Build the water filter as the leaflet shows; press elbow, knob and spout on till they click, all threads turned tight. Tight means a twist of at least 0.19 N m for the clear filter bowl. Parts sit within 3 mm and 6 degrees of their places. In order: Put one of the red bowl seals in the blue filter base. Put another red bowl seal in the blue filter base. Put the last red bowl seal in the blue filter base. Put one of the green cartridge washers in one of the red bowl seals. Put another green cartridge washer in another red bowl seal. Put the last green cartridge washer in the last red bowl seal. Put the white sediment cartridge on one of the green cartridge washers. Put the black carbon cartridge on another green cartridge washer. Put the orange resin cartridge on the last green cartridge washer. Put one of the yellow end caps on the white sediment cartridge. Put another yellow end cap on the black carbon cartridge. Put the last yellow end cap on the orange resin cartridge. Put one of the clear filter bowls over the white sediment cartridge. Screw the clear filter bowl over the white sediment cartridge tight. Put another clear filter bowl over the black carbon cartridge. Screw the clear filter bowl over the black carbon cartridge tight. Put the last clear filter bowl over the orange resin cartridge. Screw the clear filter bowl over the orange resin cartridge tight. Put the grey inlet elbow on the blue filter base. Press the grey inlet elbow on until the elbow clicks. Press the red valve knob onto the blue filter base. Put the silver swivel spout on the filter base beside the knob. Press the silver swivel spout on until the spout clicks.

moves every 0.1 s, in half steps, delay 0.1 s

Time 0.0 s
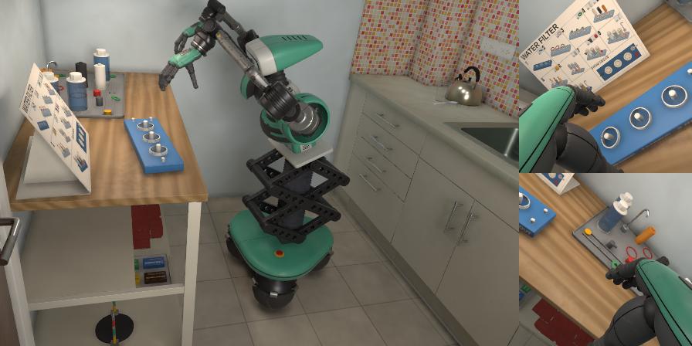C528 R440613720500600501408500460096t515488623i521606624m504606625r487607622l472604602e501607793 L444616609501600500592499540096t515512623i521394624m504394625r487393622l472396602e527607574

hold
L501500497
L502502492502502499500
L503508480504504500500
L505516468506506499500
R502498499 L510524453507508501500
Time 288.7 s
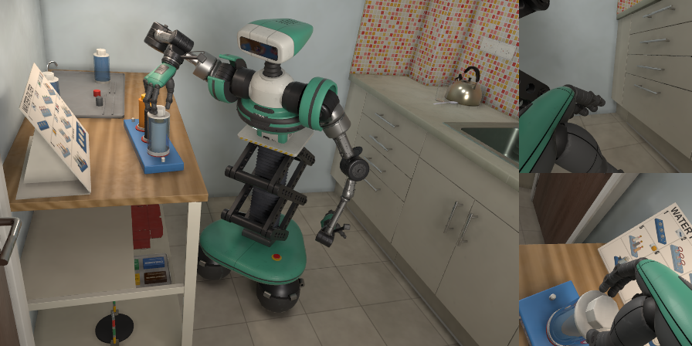C528 R433626580500600500447500415051t515514624i523579625m507581625r490540561l479540555e413592678 L628775660566555552526549416096t515512623i521394624m504394625r487393622l472396602e617685630

R500458500r500500502l500500502
R501452502t500499500r500500502l500500502
R501470502
Rr500500502l500500502
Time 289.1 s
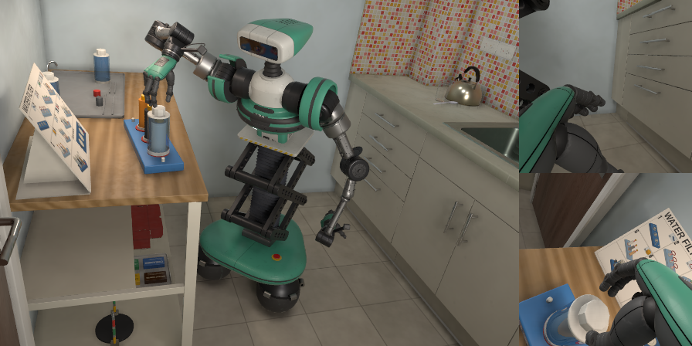C528 R433620580500600500447500415053t515512624i523581625m507581625r490540564l479539558e414590678 L628775660566555552526549416096t515512623i521394624m504394625r487393622l472396602e617685630

hold
hold
R500496500 L500498500
R503484501e490516490 L499490498e503490501
R504466503498500501500e484524479 L498474497498500501500e501474502
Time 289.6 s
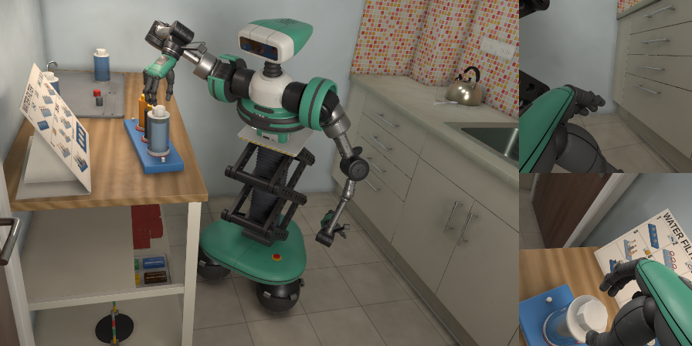C528 R433619580500600500447500415053t515512624i523581625m507581625r490540566l478539560e414590677 L628775660566555552526549416096t515512623i521394624m504394625r487393622l472396602e617685630

R503450505497500499500e486518476 L497458495e500456504
R502438503e493506476 L499446498e502448508
R501442502e500502472 L501444502e506448510
R501454497e503498477 L501448502e503452510
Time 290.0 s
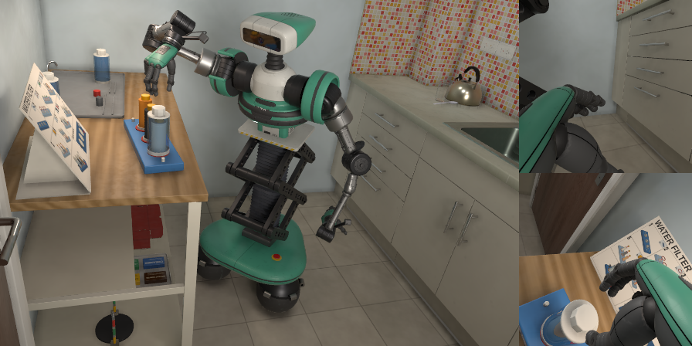C528 R433609581499600498447498415053t515512624i523581625m507581625r490540566l478539560e412593673 L627768659565555551526548416096t515512623i521394624m504394625r487393622l472396602e618678631

R498464497e505496481 L501456502e496458509
R499470498502500499500e507500480 L500462504e489462509
R498480497e507510480 L503470505502500499500e479470507
R498496497e505526481
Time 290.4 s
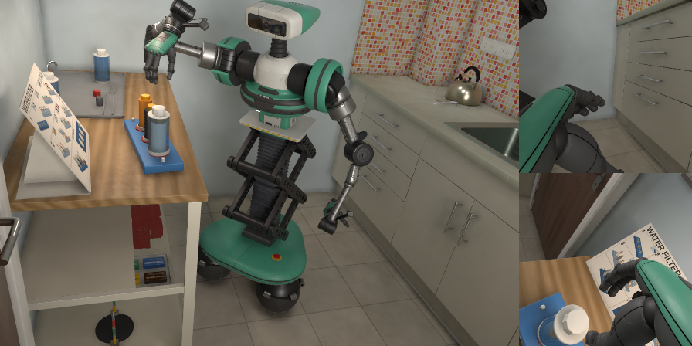C528 R433600580499600499447499415053t515512624i523581625m507581625r490540566l478539560e413592669 L627758660565555552526548416096t515512623i521394624m504394625r487393622l472396602e618669633

hold
hold
R500496500500500500500 L499498498
hold
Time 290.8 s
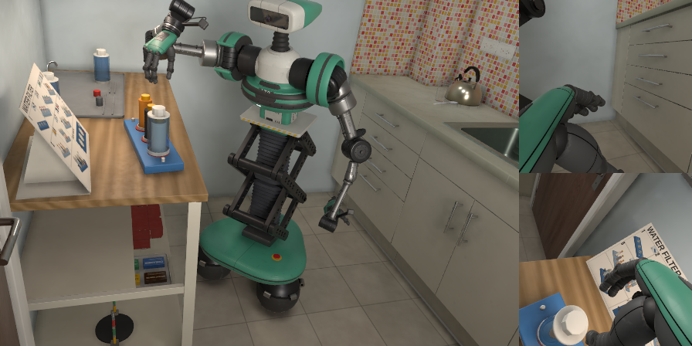C528 R433600580500600499447499415053t515512624i523581625m507581625r490540566l478539560e414596666 L628756660566555552526549416096t515512623i521394624m504394625r487393622l472396602e616667634

hold
R500498500 B498498500
B495493500
B491486500
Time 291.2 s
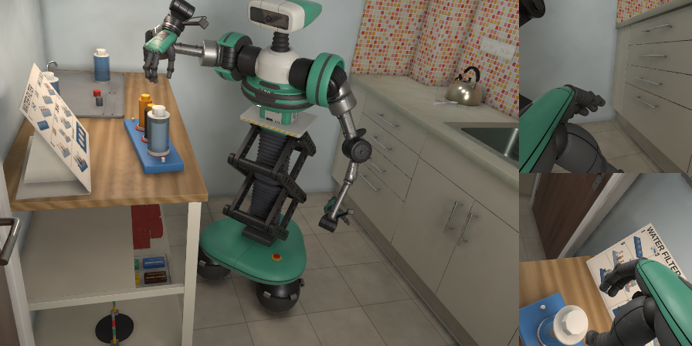C528 R433600580500600499447499415053t515512624i523581625m507581625r490540566l478539560e414596666 L628756661566555552526549416096t515512623i521394624m504394625r487393622l472396602e616667634

B486479500
B481473500
B477467500
B474463500
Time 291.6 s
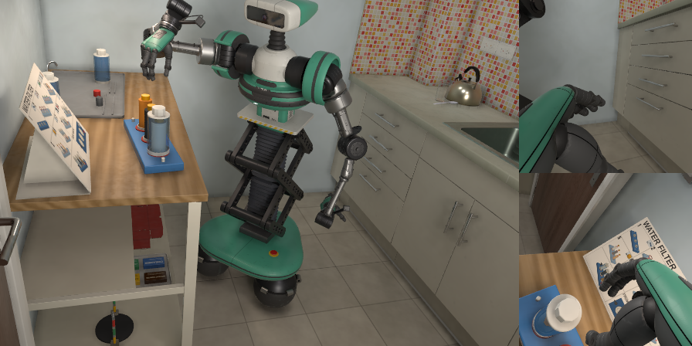C528 R429600588500600500447500415053t515512624i523581625m507581625r490540566l478539560e410596674 L624756668566555552526549417096t515512623i521394624m504394625r487393622l472396602e612667642

B471459500
B469456500
B468453500
B468453500
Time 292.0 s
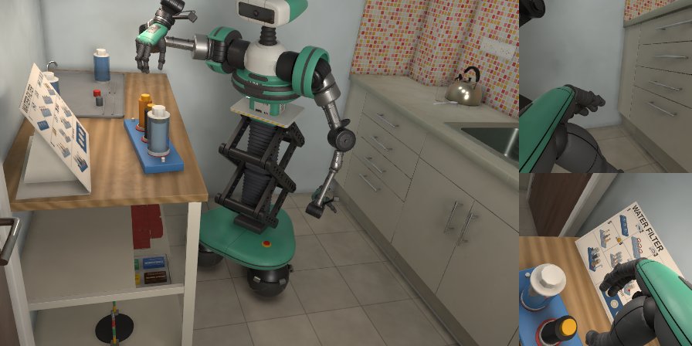C528 R420600606500600500447499415053t515512624i523581625m507581625r490540566l478539560e402596692 L615756686566555552526549416096t515512623i521394624m504394625r487393622l472396602e603667659

B467453500
B468454500
B469456500
B472460500
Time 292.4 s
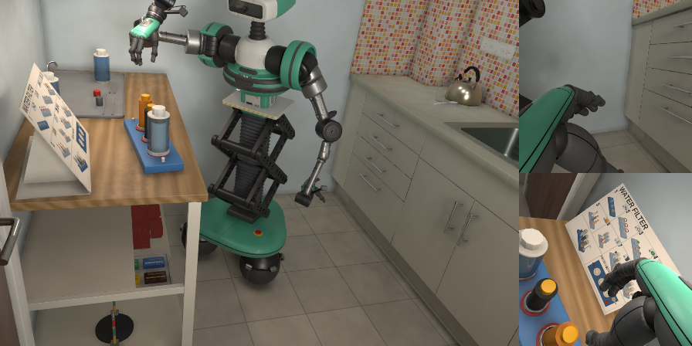C528 R410600627500600499447499415053t515512624i523581625m507581625r490540566l478539560e391596713 L605756707566555552526548416096t515512623i521394624m504394625r487393622l472396602e593667680

B475464500
B479468501
B482474501
B486481500
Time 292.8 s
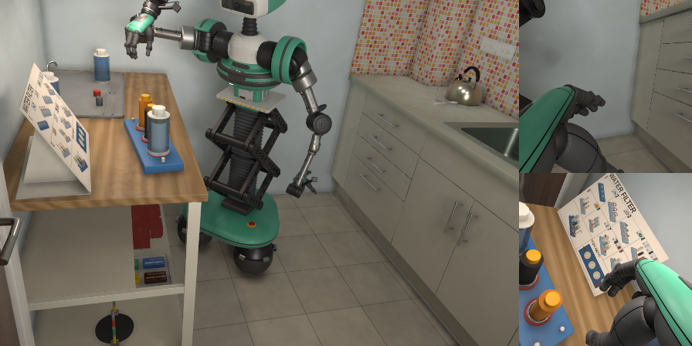C528 R402600643500600499447499415053t515512624i523581625m507581625r490540566l478539560e383596729 L597756724566555552526548416096t515512623i521394624m504394625r487393622l472396602e585667697

B491488499
B496494500
hold
hold
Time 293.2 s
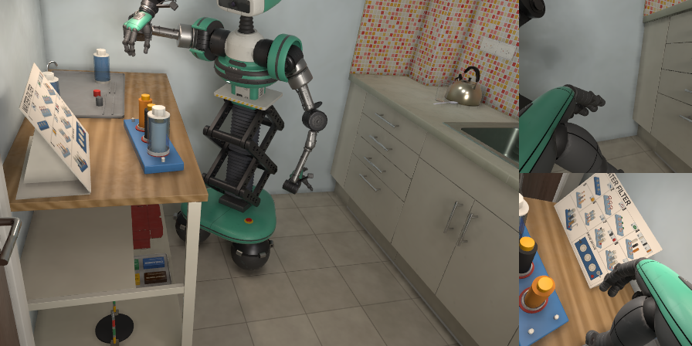C528 R399600650500600499447499415053t515512624i523581625m507581625r490540566l478539560e380596735 L594756730566555552526548416096t515512623i521394624m504394625r487393622l472396602e582667703

hold
hold
hold
hold
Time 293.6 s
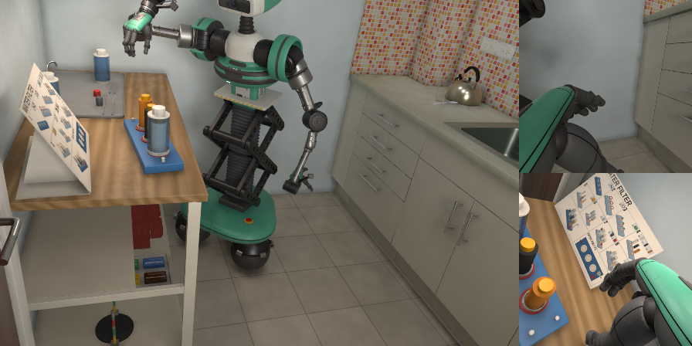C528 R399600649500600499447499415053t515512624i523581625m507581625r490540566l478539560e380596735 L594756730566555552526548416096t515512623i521394624m504394625r487393622l472396602e583667703

hold
R479504503500504500500
R451510507500510500500
R416520510500516500500
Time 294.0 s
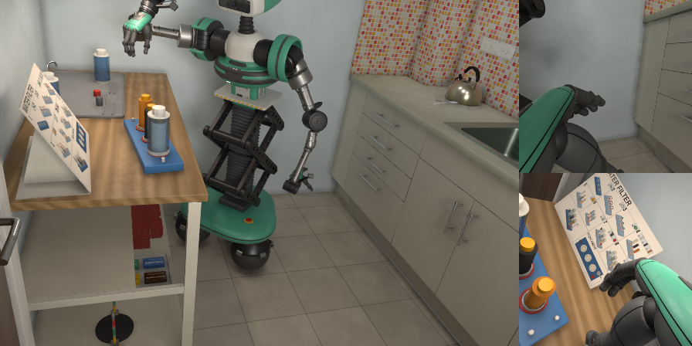C528 R399600649500600499447499415053t515512624i523581625m507581625r490540566l478539560e380596736 L594756730566555552526548416096t515512623i521394624m504394625r487393622l472396602e582667703

R395524513500520500500
R383526516500522500500
R383528516500522500500
R384528515500522500500e492506530
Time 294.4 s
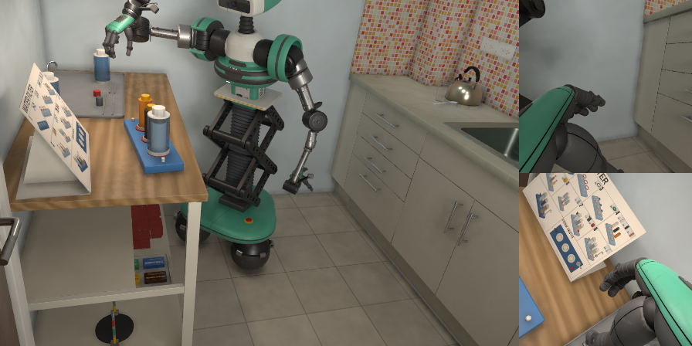C528 R379605652500600500436500423053t515512624i523581625m507581625r490540566l478539560e378599742 L594756730566555552526548416096t515512623i521394624m504394625r487393622l472396602e582667703

R384528515501522502500
R383524516501524502500
R384528515500524500500
R384528515500522500500
